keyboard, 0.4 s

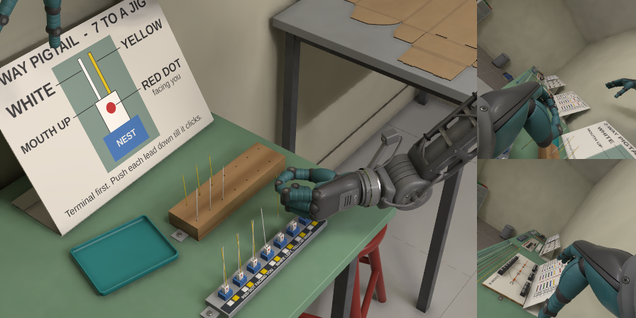R -309 537 898, -27 91 -31, -61 -41 -68, 96, tips 15 -12 123, 21 106 124, 4 106 125, -13 107 122. L 51 802 900, -93 1 38, 37 13 92, 0, tips 18 -40 106, 20 -51 107, 7 -44 66, -10 -41 59. Base. Camera 941, -1 64 77, 100 1 0

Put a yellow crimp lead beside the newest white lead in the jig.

L> a14 f1 s30
